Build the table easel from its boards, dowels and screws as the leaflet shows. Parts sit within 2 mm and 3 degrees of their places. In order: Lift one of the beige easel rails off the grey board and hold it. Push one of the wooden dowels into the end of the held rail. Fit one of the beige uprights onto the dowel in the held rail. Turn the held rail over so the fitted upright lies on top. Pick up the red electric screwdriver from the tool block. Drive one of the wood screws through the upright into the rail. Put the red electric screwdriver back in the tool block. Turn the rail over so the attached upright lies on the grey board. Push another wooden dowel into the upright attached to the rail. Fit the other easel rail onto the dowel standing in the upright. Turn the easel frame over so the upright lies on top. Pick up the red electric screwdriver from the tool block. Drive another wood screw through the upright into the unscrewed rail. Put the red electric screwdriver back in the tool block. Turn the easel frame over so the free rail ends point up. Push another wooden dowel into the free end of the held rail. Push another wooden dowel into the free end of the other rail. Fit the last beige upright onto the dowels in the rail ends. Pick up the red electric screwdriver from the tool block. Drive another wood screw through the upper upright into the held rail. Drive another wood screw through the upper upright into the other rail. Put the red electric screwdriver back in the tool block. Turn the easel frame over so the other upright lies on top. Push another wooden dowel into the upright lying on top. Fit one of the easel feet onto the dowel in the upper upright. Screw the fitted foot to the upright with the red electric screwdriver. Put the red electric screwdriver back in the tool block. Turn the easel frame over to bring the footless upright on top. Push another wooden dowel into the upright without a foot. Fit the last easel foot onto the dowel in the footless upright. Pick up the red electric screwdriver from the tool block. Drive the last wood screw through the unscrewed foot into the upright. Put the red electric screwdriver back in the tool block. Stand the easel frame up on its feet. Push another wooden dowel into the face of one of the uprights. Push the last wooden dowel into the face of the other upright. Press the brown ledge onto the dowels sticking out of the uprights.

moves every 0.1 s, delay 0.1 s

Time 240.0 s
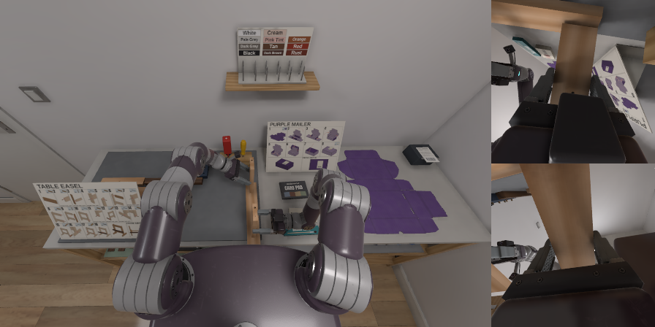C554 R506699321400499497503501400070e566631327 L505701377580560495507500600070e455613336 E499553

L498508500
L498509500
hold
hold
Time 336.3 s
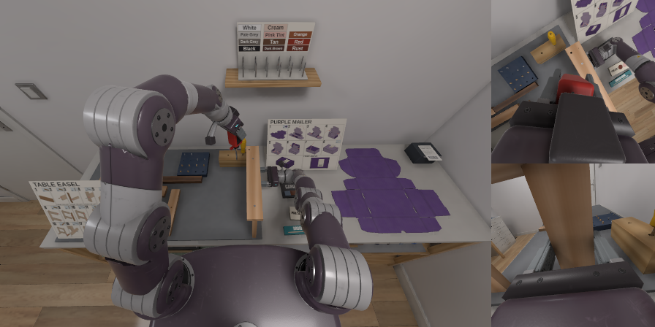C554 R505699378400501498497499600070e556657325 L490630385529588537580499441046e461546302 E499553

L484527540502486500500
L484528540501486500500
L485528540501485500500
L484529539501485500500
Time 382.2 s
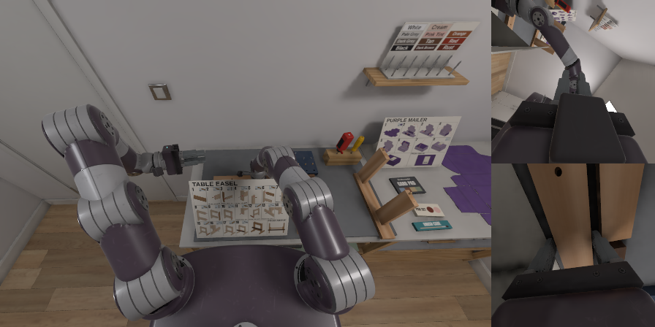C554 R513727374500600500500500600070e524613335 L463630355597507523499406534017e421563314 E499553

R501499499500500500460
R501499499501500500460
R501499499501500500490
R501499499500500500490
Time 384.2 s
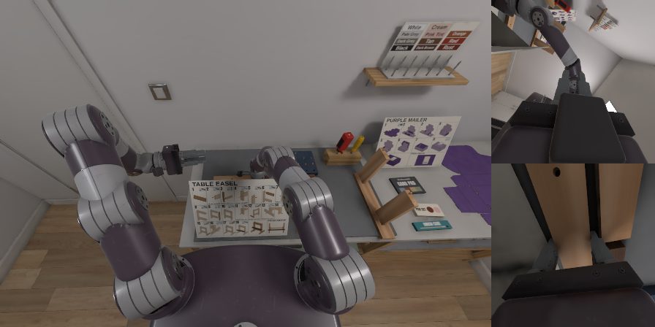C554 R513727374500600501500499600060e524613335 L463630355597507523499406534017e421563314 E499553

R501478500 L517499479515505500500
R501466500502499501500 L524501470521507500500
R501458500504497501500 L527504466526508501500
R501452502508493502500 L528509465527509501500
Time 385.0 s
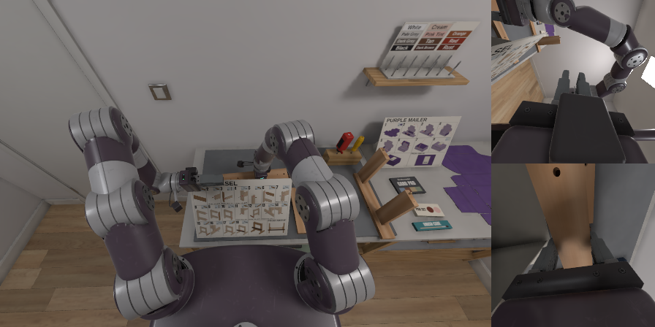C554 R513694377493597524484475596060e527582328 L481636332600499506501404472017e426568319 E499553

R499446507519490501500 L504503493504502501500
R498446507520490501500 L502501497
R497445507522490500500 L501500498501500500500
R496445508523490500500 L501499499
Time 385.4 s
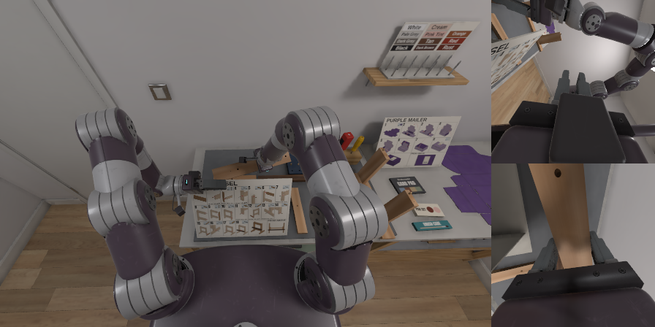C554 R512667380485583554469444577060e531561313 L483638330600500503501406466017e427569321 E499553

R497444508523490500500
R500446506521490499500
R505446505521488498500
R516450501519489498500e518481481 Le500500499
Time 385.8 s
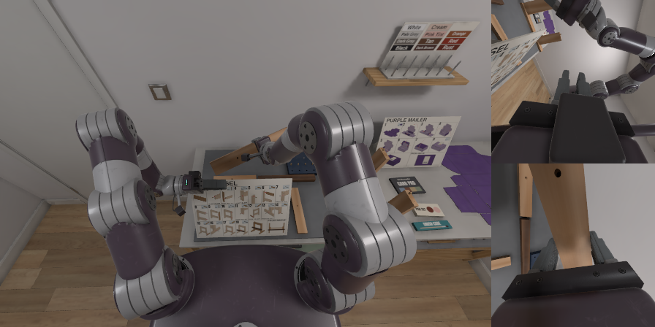C554 R512643384475561575456424547060e536551301 L483638330600500503501406466017e427569321 E499553

R528459496516492499500
R540473493513495499500
R548486491510497498500
R550495489507499499500
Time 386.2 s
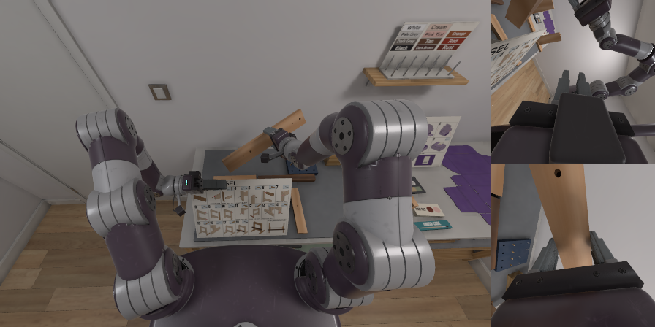C554 R528630381468546583450417526060e547545295 L483638331600500503501406466017e427570321 E499553

R548500487505500501500
R538501480505497503500
R520500472505492504500
R489497473505485506500
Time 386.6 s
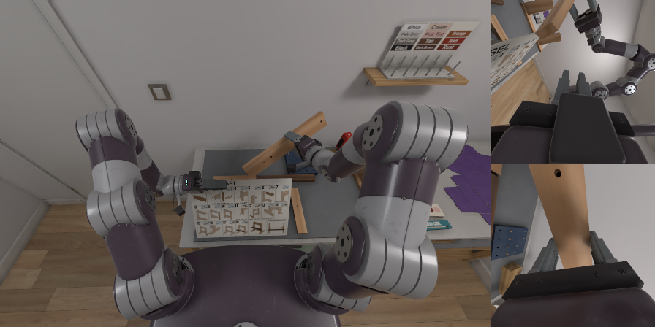C554 R543630372460538584451414515060e557546294 L483638330600500503501406466017e426570321 E499553

R461496477505478507500
R448495480506474507500
R448494481506473507500
R452493481506473508500
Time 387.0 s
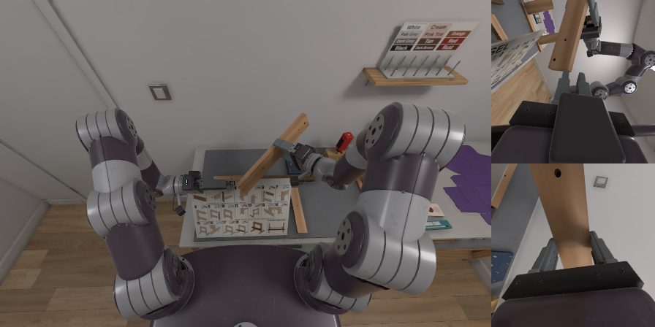C554 R523628363429526566458410491060e557549299 L483638331600500503501406466017e427570321 E499553

R455493480506474508500
R457494478506473508500
R460497477505473508500
R464503477503474508500
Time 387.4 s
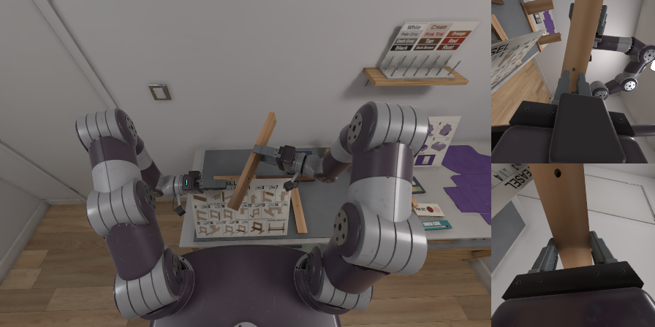C554 R504625354406512532478408469060e554555308 L483638331600500503501406466017e427569321 E499553

R469509478502475508500
R480515482500479508500
R490518487498484507500
R496513492498491504500
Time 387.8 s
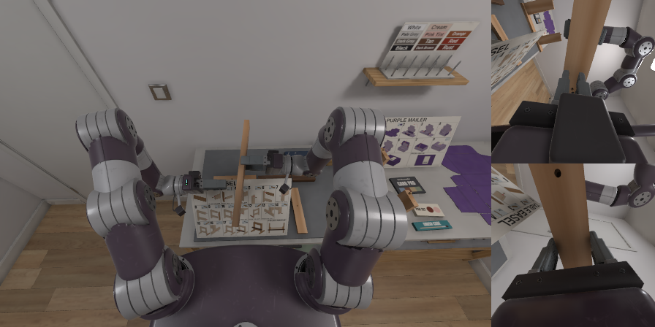C554 R495631346400501500499406465060e551567320 L483638330600500504501406466017e427569321 E499553

R499506496499497502500
R500502497499499501500
hold
hold
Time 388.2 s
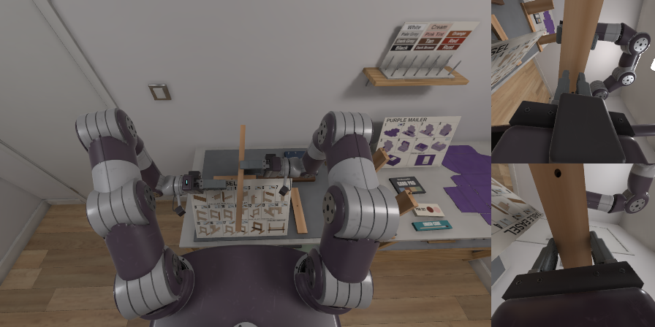C554 R494633345400499497502406466060e551570322 L483638330600500503501406466017e427569321 E499553

hold
hold
hold
B500496500
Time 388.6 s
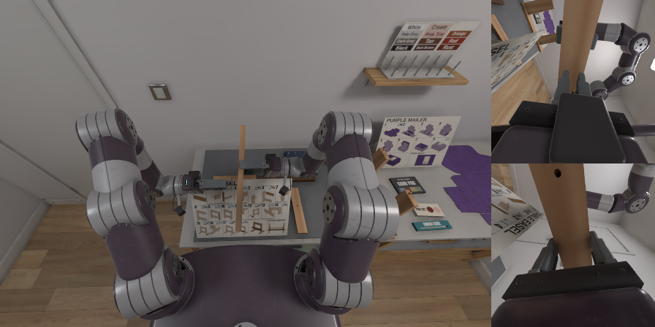C554 R494633345400499497502406466060e551570321 L483638330600500503501406466017e427569321 E499553

B500490500
B500483501
B500476501
B500469501
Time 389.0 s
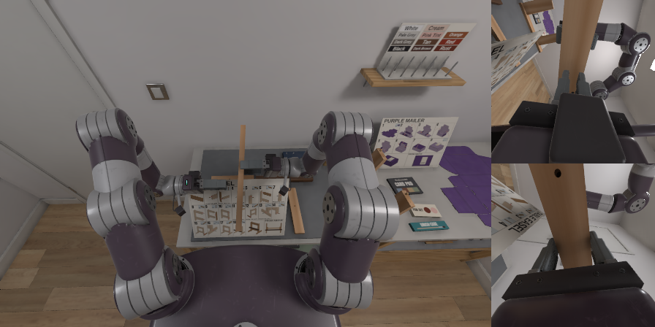C554 R495633345400499497502406466060e552570322 L484638330600500503501406466017e428569321 E499553

B501463501
B501457501
B500452501
B500446501
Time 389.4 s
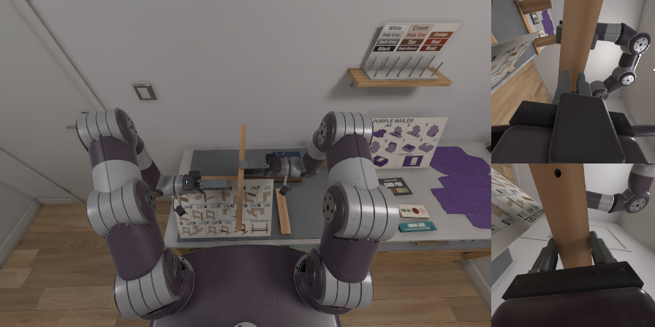C554 R494633345400499497502406466060e552570321 L483638330600500503501406466017e428569320 E499553

B500442502
B501438502
B501436502
B500434502
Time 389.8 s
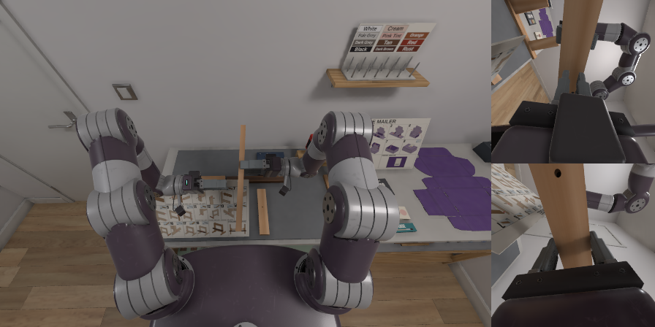C554 R494633345400499497502406466060e551570322 L483638330600500503501406466017e427569321 E499553

B500431502
B501429502
B501430501
B500428501
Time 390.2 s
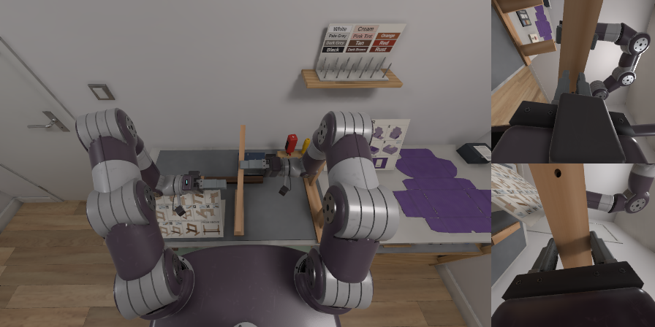C554 R494633345400499497502406466060e551570322 L483638330600500503501406466017e427569321 E499553

B500431502
B501433502
B501434502
B501438502
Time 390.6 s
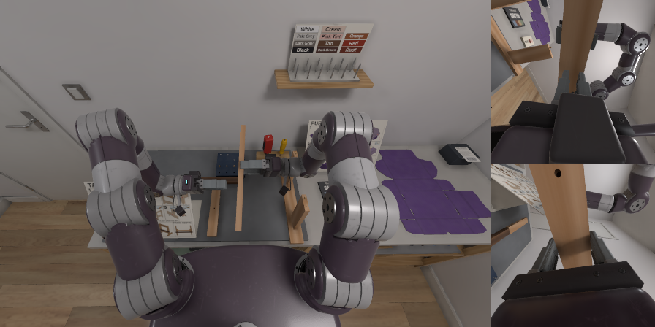C554 R494633345400499497502406466060e550570322 L483638330600500503501406466017e426569321 E499553

B501440502
B500445501
B500449501
B500455501
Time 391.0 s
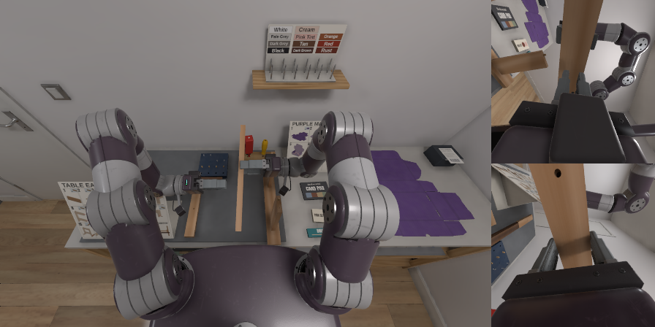C554 R494633345400499497502406466060e550570321 L483638330600500503501406466017e426569321 E499553

B500461501
B500466501
B501473501
B501481501
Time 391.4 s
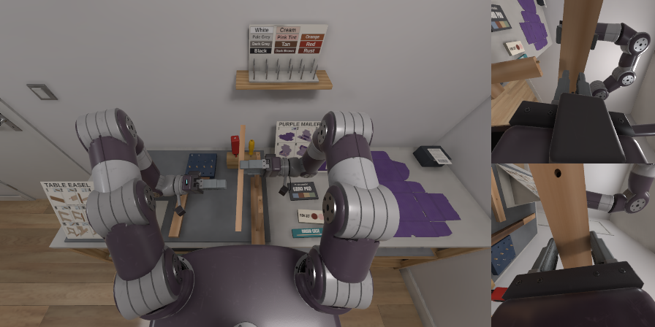C554 R494633345400499497502406466060e550570322 L482638330600500503501406466017e426569321 E499553

B500487501
B500494500
hold
hold
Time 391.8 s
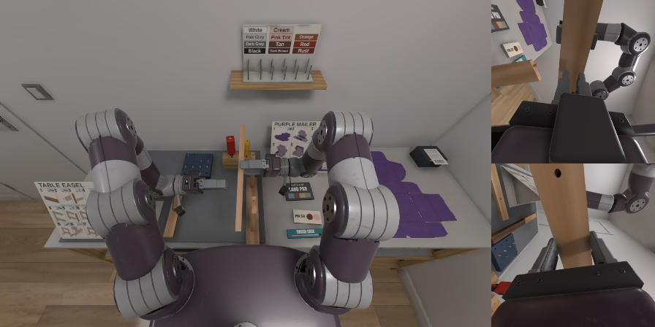C554 R494633345400499497502406466060e550570322 L483638330600500503501406466017e426569321 E499553

hold
hold
hold
R510498496 L510498496500501500540
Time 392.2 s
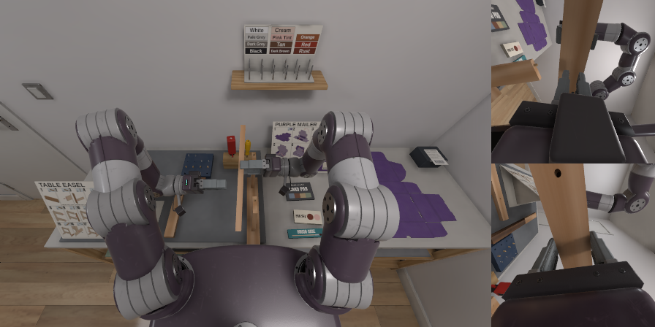C554 R494633345400499497502406466060e551570321 L483638330600500503501406466017e427569321 E499553

R517497493500501500500 L517497495500501500540
R514497494 L514498496500501501540
R507498497 L507499497500500501530
L502499498500500500500
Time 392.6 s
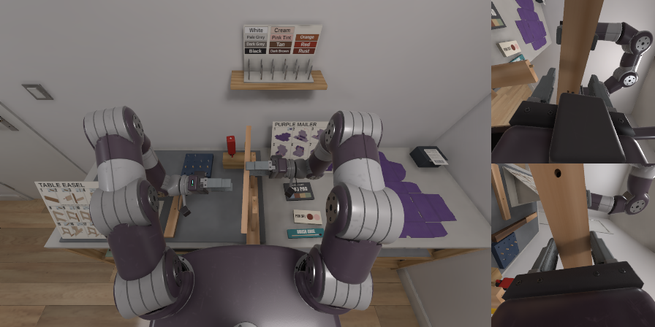C554 R499633343400499498501406466060e554569320 L488638329600501502502406466086e431568322 E499553

hold
hold
R500498498
R501498498
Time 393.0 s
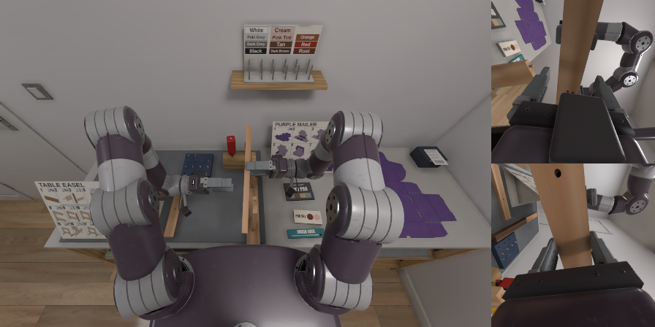C554 R499632343400499498501406466060e555569320 L488638329600500502501406466086e431568321 E499553

hold
hold
R500499498
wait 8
L509501498500502501500
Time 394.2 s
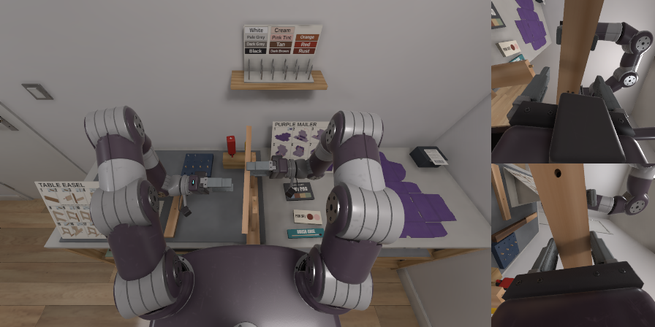C554 R499633343400499498501406466060e555569320 L488638329600500502501406466086e431568321 E499553

L519502498499503503500
L524502499
L525501498500501501500
L520500498
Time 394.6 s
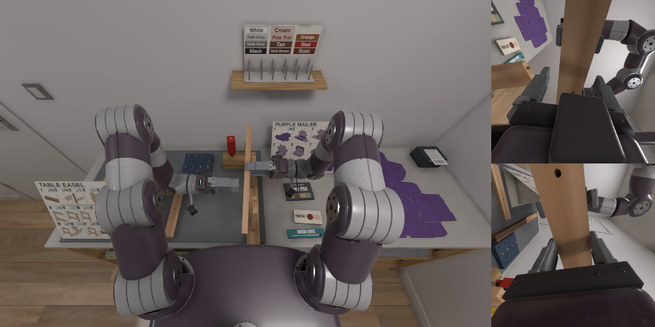C554 R499633343400499498501406466060e555569320 L496639329600503499503406467086e440568323 E499553

L514500498
L508499499
L503499499
hold
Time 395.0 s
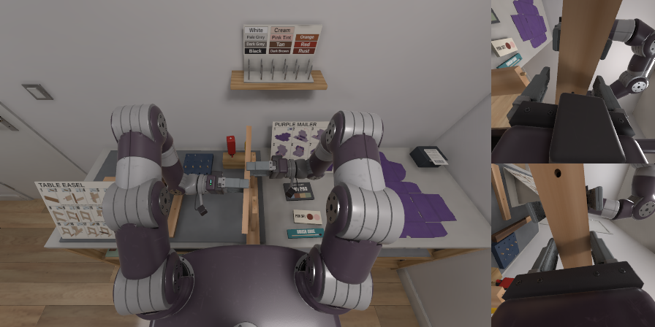C554 R499633343400499498501406466060e555569320 L502639329600503498503406467086e444568324 E499553

hold
L500499499500500500460
L500499499500500500460
L500499499500500500460
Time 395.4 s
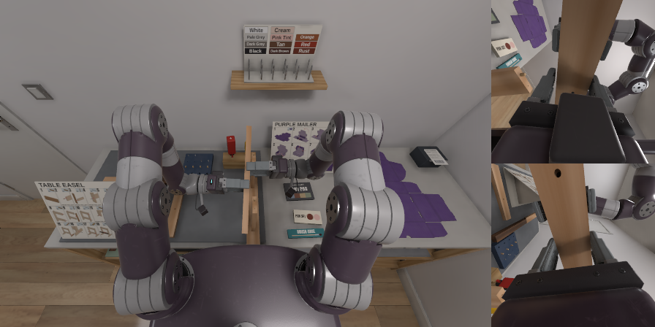C554 R499633343400499498501406466060e555569320 L502639329600503498502406467060e444568324 E499553

L500500499500500501490
L500500499500500501490
L500500499500500500490
hold
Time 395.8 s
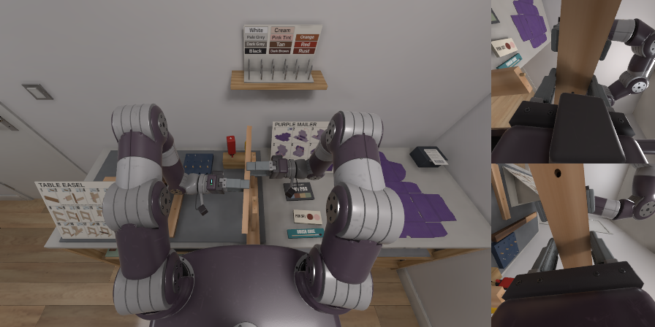C554 R499633343400499498501406466060e555569320 L502639329600503498503406467060e444568324 E499553

hold
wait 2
R500499498500500500526 L498502503501494504500
R502499498500500500530 L495504508502488509500
R513499498 L491507512502481514500
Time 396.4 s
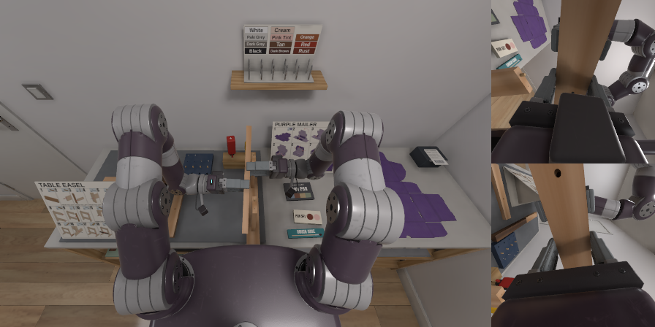C554 R499633343400499498502406465080e555569320 L502640330600507504508406466060e443565322 E499553

R525500498500501500504 L489508511504481516500
R533506497503500500500 L487509514505482519500e503477476
R535514496508500500500 L485509519506483520500
R525529492516500500500 L484507526509485521500
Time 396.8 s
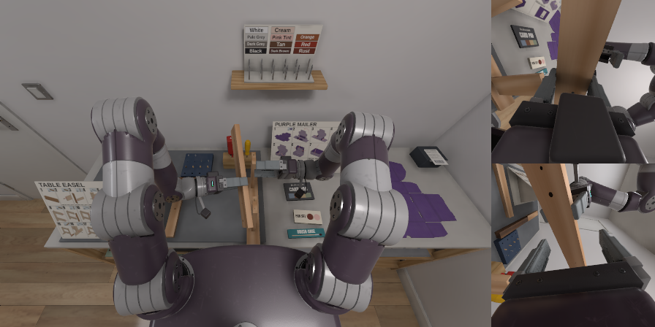C554 R511634343400499498501407462094e565571320 L496643337589531533541415468060e444555313 E499553

R510541488523500500500 L484505531510486521500
R504547486527500500500 L483503531510486522500
R503546487527500499500 L484500528509487523500
R503547486526500499500 L485497522506487524500
